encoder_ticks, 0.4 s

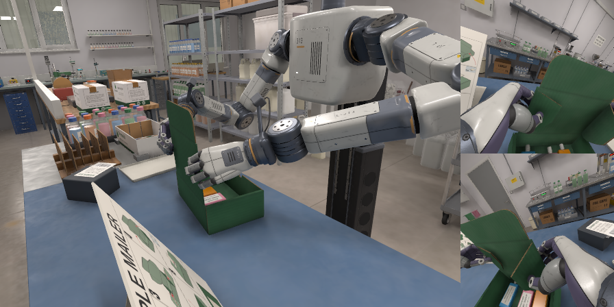R joints 23 24 -26 105 55 -52 48, 566 -28 171, -3 85 -53, 100 4 0, 38, tips 14 21 124, 21 74 125, 4 74 125, -12 74 122, -27 76 109. L joints 59 65 -86 112 -6 -16 145, 571 163 171, 26 -82 -52, -97 -23 -11, 1, tips 15 -42 121, 22 -58 124, 6 -58 122, -13 -59 122, -28 -58 109. Torso joints 778. Base. Camera 743 761 428, -37 -86 -35, -91 41 -5
2313,2322,1756,3244,2673,1456,2594,38,14,21,124,21,74,125,4,74,125,-12,74,122,-27,76,109,2723,2789,1072,3322,1984,1865,3693,1,15,-42,121,22,-58,124,6,-58,122,-13,-59,122,-28,-58,109,778,0,0,2048

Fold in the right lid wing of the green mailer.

2333,2296,1742,3223,2650,1453,2606,5,17,44,119,21,57,122,4,65,124,-12,67,122,-27,68,109,2965,2767,814,3247,2172,2025,3610,0,12,-56,116,21,-46,119,4,-48,116,-12,-54,120,-28,-58,109,777,0,0,2048
